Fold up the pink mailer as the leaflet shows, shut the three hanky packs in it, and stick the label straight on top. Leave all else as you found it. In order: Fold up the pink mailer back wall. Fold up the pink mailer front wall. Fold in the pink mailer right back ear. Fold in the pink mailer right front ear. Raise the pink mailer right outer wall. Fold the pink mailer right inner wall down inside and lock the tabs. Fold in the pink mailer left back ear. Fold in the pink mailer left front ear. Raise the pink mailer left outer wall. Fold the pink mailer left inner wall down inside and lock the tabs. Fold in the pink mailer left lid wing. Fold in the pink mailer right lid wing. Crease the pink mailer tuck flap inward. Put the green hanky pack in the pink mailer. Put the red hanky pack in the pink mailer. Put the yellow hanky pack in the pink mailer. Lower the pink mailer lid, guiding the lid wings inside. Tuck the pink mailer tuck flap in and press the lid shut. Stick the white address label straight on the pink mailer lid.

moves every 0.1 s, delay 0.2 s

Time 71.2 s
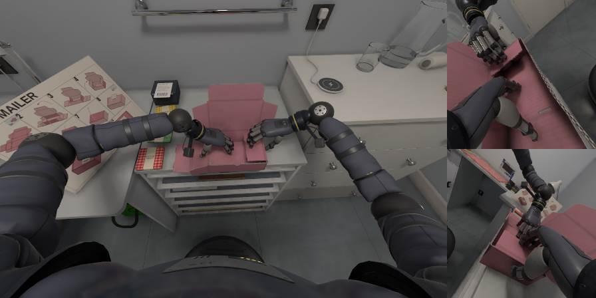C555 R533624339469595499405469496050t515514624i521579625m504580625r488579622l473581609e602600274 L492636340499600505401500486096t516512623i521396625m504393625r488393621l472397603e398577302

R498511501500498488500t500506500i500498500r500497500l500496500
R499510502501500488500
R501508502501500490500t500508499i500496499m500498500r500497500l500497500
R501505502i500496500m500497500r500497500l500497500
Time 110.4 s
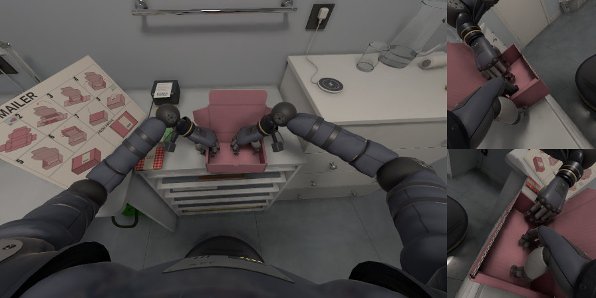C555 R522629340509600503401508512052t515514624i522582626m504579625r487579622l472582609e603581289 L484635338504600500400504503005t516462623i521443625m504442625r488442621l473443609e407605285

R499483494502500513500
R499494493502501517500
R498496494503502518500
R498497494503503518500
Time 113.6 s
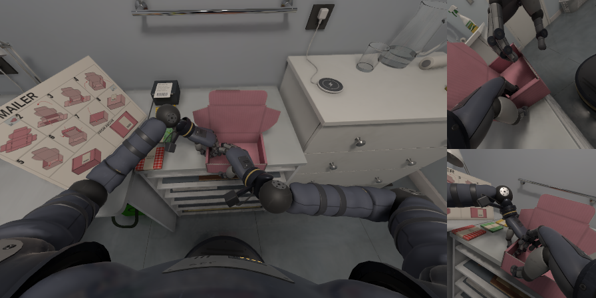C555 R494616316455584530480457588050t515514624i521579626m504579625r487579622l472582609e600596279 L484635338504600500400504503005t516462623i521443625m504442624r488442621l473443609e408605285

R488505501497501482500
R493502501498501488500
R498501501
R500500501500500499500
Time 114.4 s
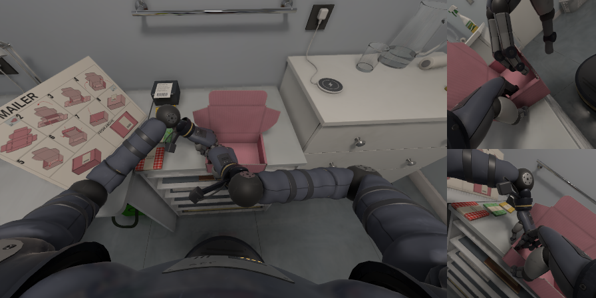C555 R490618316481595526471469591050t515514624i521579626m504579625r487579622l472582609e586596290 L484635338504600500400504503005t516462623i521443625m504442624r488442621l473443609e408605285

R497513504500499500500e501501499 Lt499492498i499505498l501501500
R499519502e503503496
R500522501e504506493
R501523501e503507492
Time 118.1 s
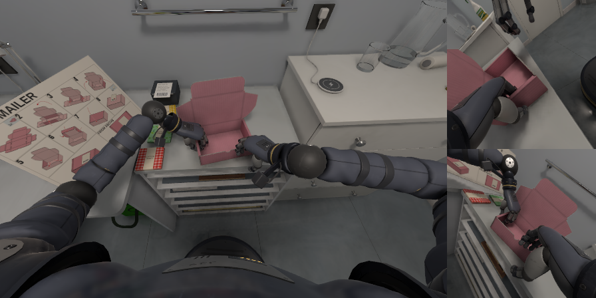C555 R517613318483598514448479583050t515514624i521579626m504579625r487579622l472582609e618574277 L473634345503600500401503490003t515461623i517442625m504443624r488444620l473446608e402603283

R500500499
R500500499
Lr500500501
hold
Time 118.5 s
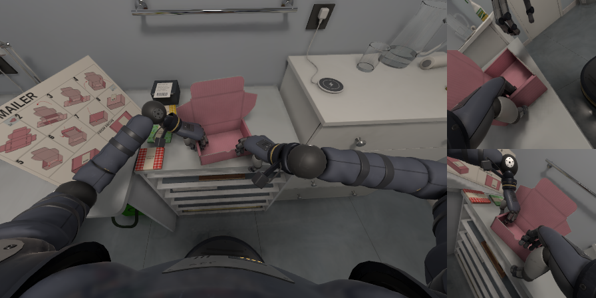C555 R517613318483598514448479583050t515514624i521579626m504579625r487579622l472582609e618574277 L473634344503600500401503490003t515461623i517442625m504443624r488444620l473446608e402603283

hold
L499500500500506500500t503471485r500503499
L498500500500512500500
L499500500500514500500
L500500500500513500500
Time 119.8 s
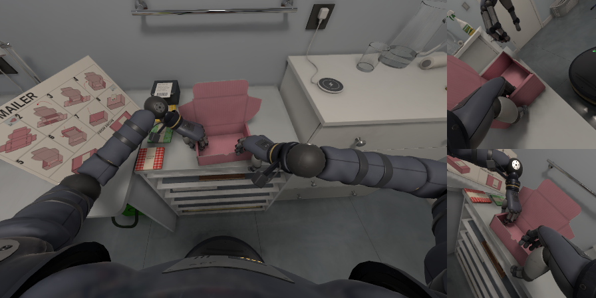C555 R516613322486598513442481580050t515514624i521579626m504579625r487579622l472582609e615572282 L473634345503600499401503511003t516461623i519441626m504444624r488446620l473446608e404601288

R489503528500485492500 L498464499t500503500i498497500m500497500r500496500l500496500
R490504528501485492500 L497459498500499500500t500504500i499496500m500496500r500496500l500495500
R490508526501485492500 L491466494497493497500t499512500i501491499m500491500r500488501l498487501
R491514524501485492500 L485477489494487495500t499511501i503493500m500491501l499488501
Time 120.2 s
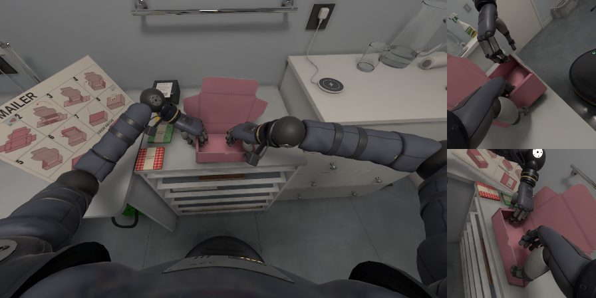C555 R511615334496599510424490564050t515514624i521579626m504579625r487579622l472582609e608566292 L472622344503600500401503511009t516464623i516438626m504441624r488443620l473443608e403597290

R492522516500485491500e480494516 L480487487493485493500r500491501l500490501
R493527509500485491500 L477492488493485493500i503498500
R495530507501485492500 L476495490493485493500i502500500l500498500
R496529506501486493500 L477495493493485493500
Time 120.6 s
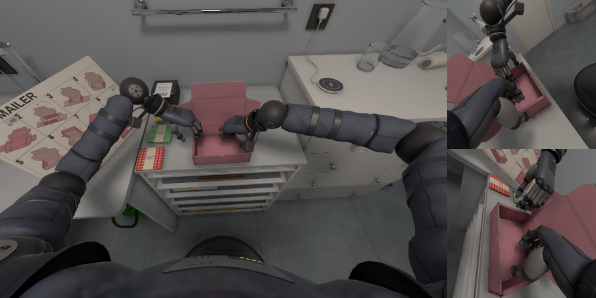C555 R507623343506599510411501545050t515514624i521579626m504579625r487579622l472582609e599564299 L466613340512599493401511492028t515475624i519431626m504431625r488432622l473430609e394597282

R498523503500491496500 L477495499493484493500i501500500
R499516501 L477495505493484494500
R500511500 L480496512493485494500
R501509500 L484496518493485493500
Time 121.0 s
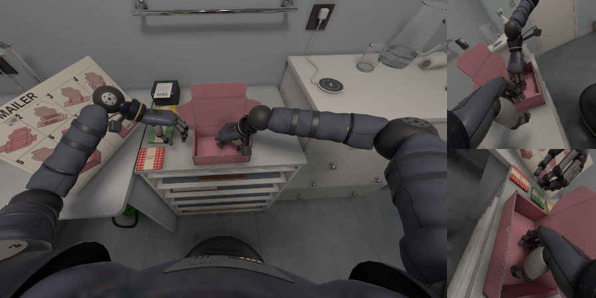C555 R506635345513598512405509529050t515514624i521579626m504579625r487579622l472582609e594567301 L456611338525596487408519467029t515475624i521431625m504431625r488431622l473429609e386596272

R502509500500500499500i501503500 L486496522493485493500
L486497523493485494500
Ri501505500 L487497523493484494500
L488497520494485494500
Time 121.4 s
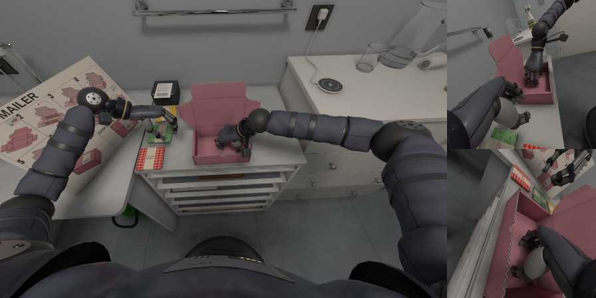C555 R505636346511598513405507529048t515514624i521576625m504579625r487579622l472582609e594568301 L448609347539591484422523442029t515475624i521431625m504431625r488431622l472428609e386596272

Ri501506501 L493498512497491496500
Ri501506502 L498500505
Ri501507502
L500500501
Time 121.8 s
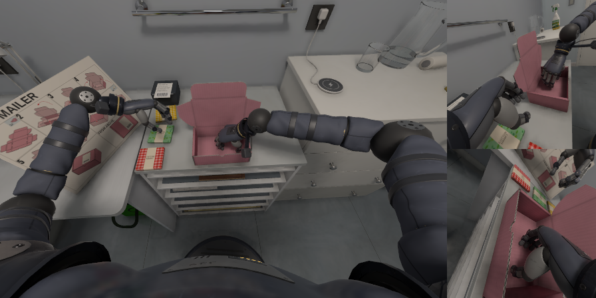C555 R506635346511598513405507529049t515514624i521577625m504579625r487579622l472582609e594568301 L445607353547587485433524430029t515475624i521431625m504431625r488431622l472428609e386596272

Ri501508501
hold
Ri501509501
L500501502499500500500
Ri501510501
L500501502
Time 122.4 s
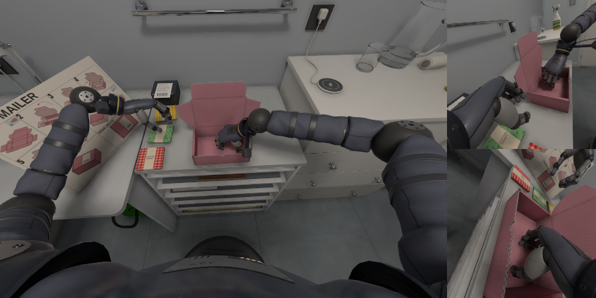C555 R506635346511599513405506529049t515514624i521577625m504579625r487579622l472582609e594568301 L445607353547587485433524430029t515475624i521431625m504431625r488431622l472428609e386596273

Ri501511501
hold
L500502513
Ri501512501 L502505533500502499500
Ri502512501 L512505540499503498500
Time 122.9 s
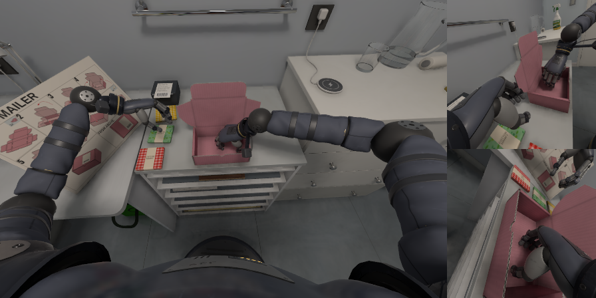C555 R506635346511598514405507529049t515514624i521578625m504579625r487579622l472582609e594568301 L445607355547587485433524430029t515475624i521431625m504431625r488431622l472428609e387596275

L528503530499502497500
L528501509500501498500
Ri501513500 L514500487
Ri501513500 L502501477502499501500
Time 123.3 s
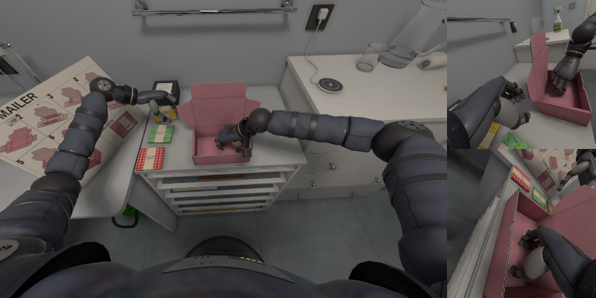C555 R505635346511599513404506529049t515514624i522578626m504579625r487579622l472582609e594568301 L454608365549585482431525432029t515475624i521431625m504431625r488431622l472428609e396596286

L500503476504497503500
Ri501513500 L503504478506496504500
L506506479506496505500
L509507481507495506500i501502500
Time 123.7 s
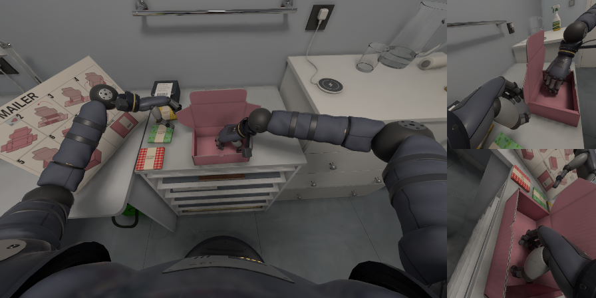C555 R506635346511599513404506529050t515514624i521579626m504579625r487579622l472582609e594568301 L455609356546588490433527431030t515475624i521429626m504431625r488431622l472428609e391599276

Ri500512500 L512506484509494506500
L516504488510493505500
L520501493512493505500i500503499
L522499498512495503500
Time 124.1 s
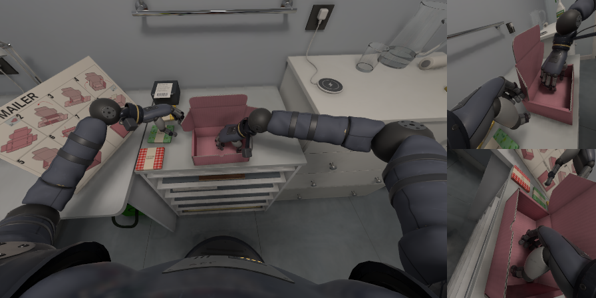C555 R506635346511599513404506529050t515514624i521580626m504579625r487579622l472582609e594568301 L460611349538592506437531429030t515475624i521431626m504431625r488431622l472428609e387601267

L521498504510497499500
L515499506507499497500i501499500
Li501498501
L495500505497502500500
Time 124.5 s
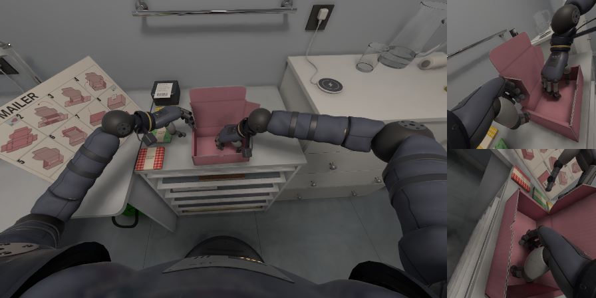C555 R506635346511599513404506529050t515514624i521580625m504579625r487579622l472582609e594568301 L468610350537590522441541431028t515475624i521433625m504432625r488431622l472428609e390606264

Ri501511500 L482498508491504501500i501498501
L473497515489504501500i501498500
L471497523490503500500i500497500
L477498521494502500500i500498500
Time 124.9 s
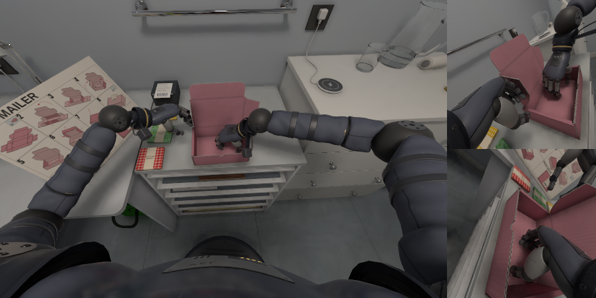C555 R506635346511599513404506529051t515514624i521580625m504579625r487579622l472582609e594568301 L461609353538592512438534430029t515475624i522432625m504431625r488431622l472428609e388601268

Ri501510500 L489500511i499500500
L498501503499500500500
hold
L500501502
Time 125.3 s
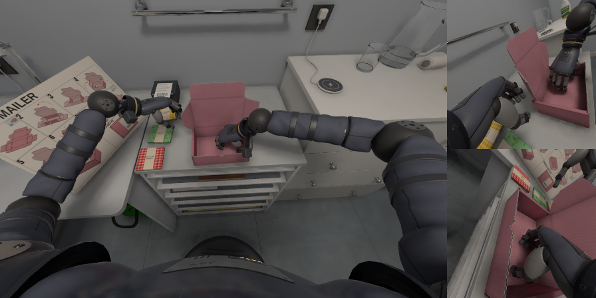C555 R506635346511599513404506529050t515514624i521580625m504579625r487579622l472582609e594568301 L456608357538592506436531429030t515475624i521430625m504431625r488431622l472428609e387598272

R501500500t500505500i500494501m500495500r500495500l500492500 L495502493500501502500t500509500i500492500m500491500r500491500l500491500
R501483500i500490500l500490500 L487503475501503506500t500510500i500490500m500490500r500489500l500490500
R502465500498502501500t500505500m500495500r500495500l500496500e506480502 L490504462501504509500
R506454498494504507500t500504500m500495500r500495500l500497500 L504503457501504509500
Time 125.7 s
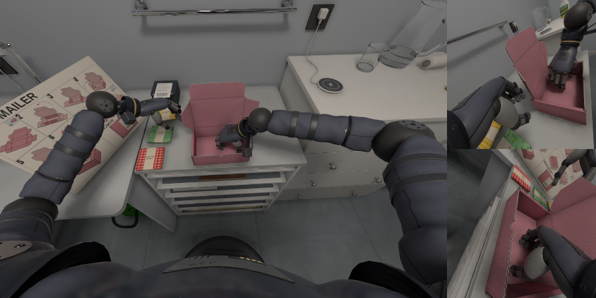C555 R506630345512599512405508529041t515518624i521574626m504575625r487575622l472574609e594566300 L452609349532594506433527431045t514483624i521423625m504423625r488422622l472420610e384597267

R517459497491505511500t500504500i500497500m500495500r500495500 L519504459501505509500
R532469500491505512500t500504500 L529506463501505510500
R543480502490505512500m500499500 L536508477500505511500
R547488502490504512500t501512498i500494499m500497499 L540509496501505510500e529518531
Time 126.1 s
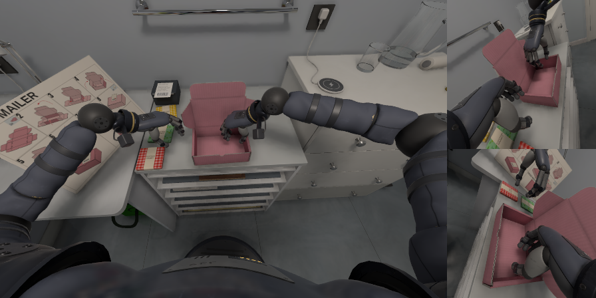C555 R513615344499600502406498535033t515522624i521570625m504570625r487570622l472572609e605560296 L459611334521598506426519436049t514485624i521421625m504421625r488420622l473419609e380594262

R548492504490504512500t500504500i500498500m500499500 L542511510501505510500
R548494507490505512500t500499500i500501500m500500501 L543513516501505511500
R543494516491505512500t499495501m500501501 L539517518501505511500
R535494529491505512500e498506500 L533526516501505511500
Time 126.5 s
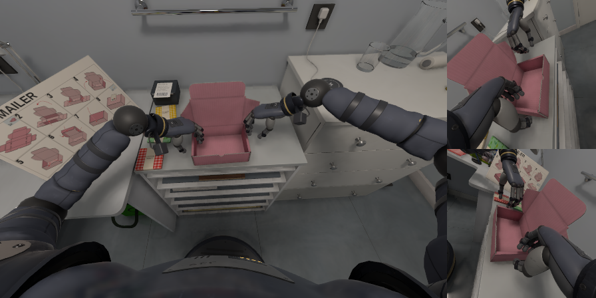C555 R533610345480597488410487542025t516528624i521567625m504569625r487570622l472572609e617563283 L476615336505600506419508442049t515485624i521421625m504421625r488420622l473419609e395601278

R527494538490505511500 L527534514502506511500
R523494542491504511500 L524538513502506511500
R518497532493503509500 L517533509501504509500
R509499515 L508522504501502504500
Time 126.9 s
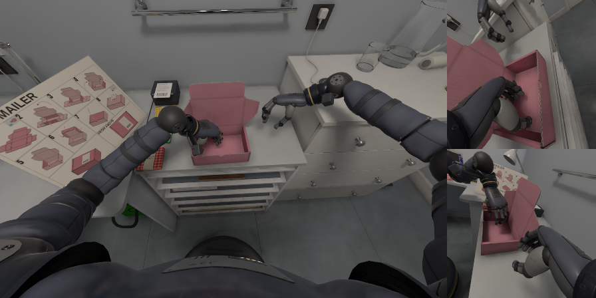C555 R546607360461589477417477551030t515524624i521569625m504569626r487570622l472572609e612567287 L488629343488599508414494449049t515485624i521421625m504421625r488420622l473419609e409605287

L501513500
L499510498
L498509498
L499509499
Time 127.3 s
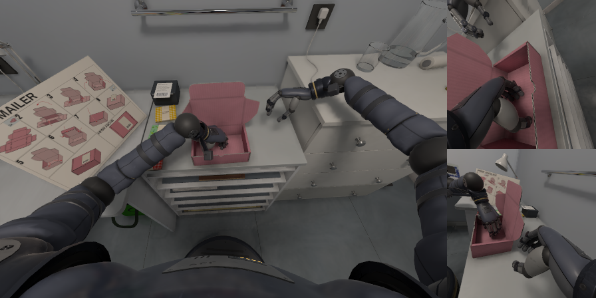C555 R548607364458587475418476553030t515524624i521569625m504569626r487570622l472572609e609568290 L491635344485598510414492450049t515485624i520421625m504421625r488420622l473419609e412606287

hold
Li502498501
hold
R495502510499501501500
R486504526499502502500 Li502497501
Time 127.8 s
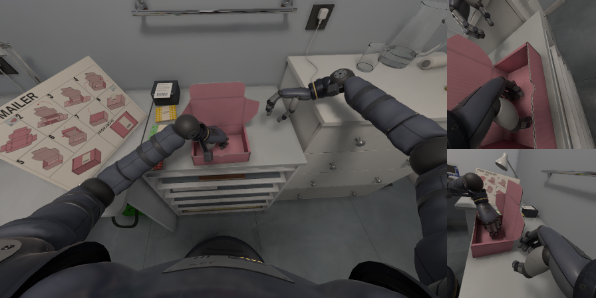C555 R548607364458587475419476553030t515524624i521569625m504569626r487570622l472572609e609568290 L491636345486598511414494450048t515485624i520423625m504421625r488420622l473419609e412606287

R475504528499502502500 Li502496501
R466503516499502501500e479500515
R472501499499502501500 Li502495502
R490499482
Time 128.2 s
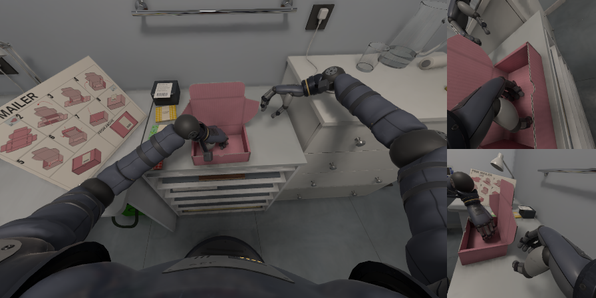C555 R540608372455586475420475555030t515524624i521569625m504569626r487570622l472572609e599569298 L491635344487598511414494450049t515485624i521423625m504421625r488420622l473419609e412606287

R503501475502502500500
R504503476506503498500 Li502495501
R501504478507504496500
R498506478507504496500i500497500e524495478 Li502493500
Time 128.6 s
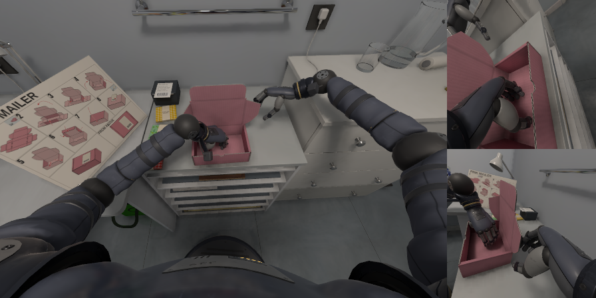C555 R536608365455586478422474557031t515524624i521571625m504569626r487570622l472572609e609569290 L491635345487598511414494450048t515485624i521423626m504421625r488420622l473419609e412606287

R495507479508505496500i500496500
R491506482509506496500 Li502493500
R486504486511507496500i500495500
R482501490513507496500i501496499 Li501492501
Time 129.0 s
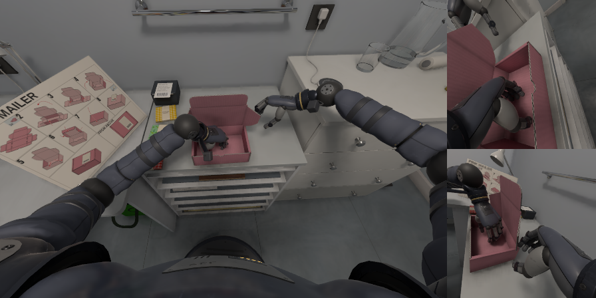C555 R535610357459591493425471560031t515524625i521571626m504569626r487570622l472572609e618567281 L491635345487599511414494450049t515485624i521422625m504421625r488420622l473419609e412606287

R479499494512505499500 L498509498
R479498499510502503500
R484498502507501504500i501502500
R492500503 Li502492500
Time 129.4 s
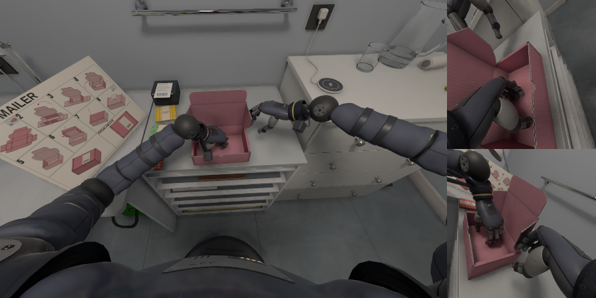C555 R527610353462592513430462560028t515524625i521565625m504569626r487570622l472572609e620565280 L491635345487598511414494450049t515485624i521422625m504421625r488420622l473419609e412606287

R504500505497498500500i500504501
R517499510491496498500i500504501
R525497518489496497500i500504501 Li502492501
R525497527491497498500
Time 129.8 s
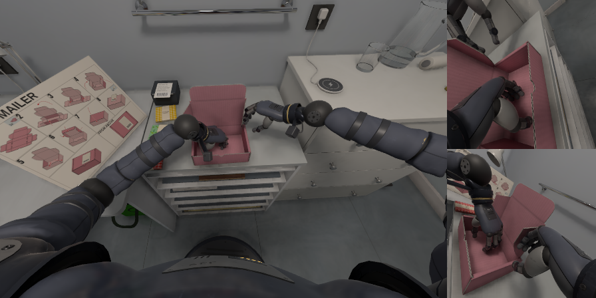C555 R527609355460591513430460559029t515524625i521567625m504569626r487570622l472572609e619566280 L491635345487598511414494450049t515485624i521421625m504421625r488420622l473419609e412606287

R515489527493501500500e491493513
R500477520493509502500i500499500
R490468514493515503500
R486465511494517503500
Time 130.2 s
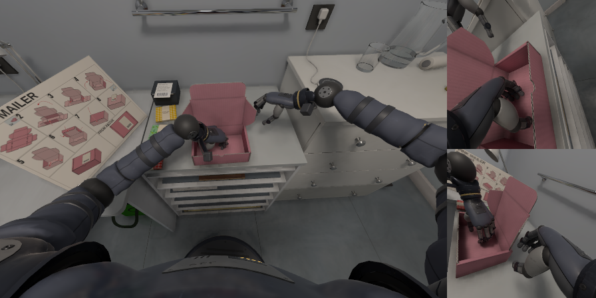C555 R534605364461592500429469564031t515524625i521570626m504569626r487570622l472572609e616562285 L491635344487598511414494450049t515486624i521421625m504421625r488420622l473419609e411606287

R485465511494516503500 Li501491501
R483467510493516504500e494468510
R481468507493516504500e493469509
R480468503493516503500e491470508
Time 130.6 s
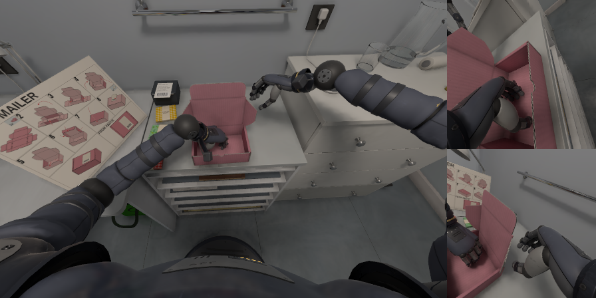C555 R528590368456590502449474582030t515524625i521569626m504569626r487570622l472572609e614550289 L491635345487598511414494450049t515486624i521421625m504421625r488420622l473419609e412607287

R478469500493517503500e490473508
R477472497493517504500e489478508
R474473497494516504500e485478510
R471477497493516504500 Li502491500
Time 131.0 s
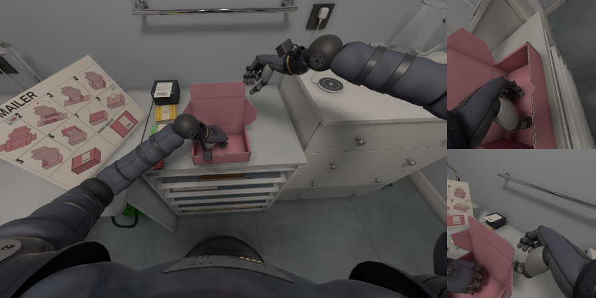C555 R519575369453588504472480594030t515524625i521569626m504569626r487570622l472572609e610539293 L491635344487598511414494450049t515486624i521421626m504421625r488420622l473419609e412606287

R476482499494513503500
R488492501
hold
hold
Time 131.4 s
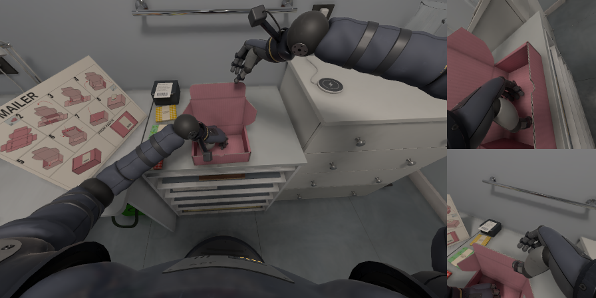C555 R508566367450586507492487599030t515524625i521569626m504569626r487570622l472572609e603532297 L491635344487599511414494450050t515486624i521420625m504421625r488420622l473419609e412606287

hold
Li502491501
hold
R501502503
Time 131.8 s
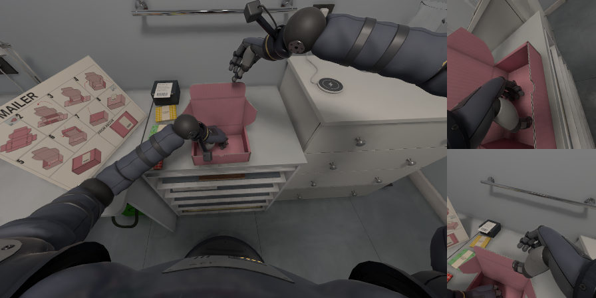C555 R508566367450586507492487599030t515524625i521569626m504569626r487570622l472572609e603532297 L491635344487598511414494450050t515486624i521421625m504421625r488420622l473419609e411606287

hold
hold
hold
R500513500501501500500t500506500i500494500m500494500r500495500l500495500
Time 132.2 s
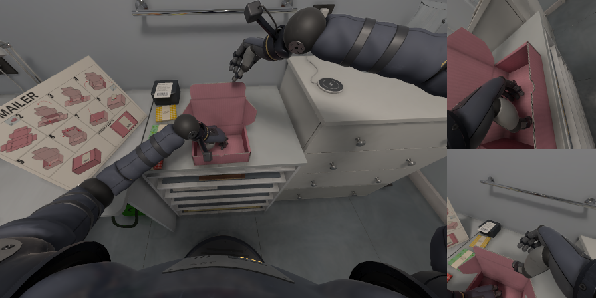C555 R508566368450586507492487599030t515524625i521569626m504569626r487570622l472572609e603533297 L491635344487598511414494450049t515486624i521421625m504421625r488420622l473419609e412606287

R501525498
R501528498501500501500i500494500m500494500r500495500l500495500
R501523499t500505500i500494500m500494500r500495500l500494500
R501515500500500500500t500504500i500494500m500494500r500495500l500494500
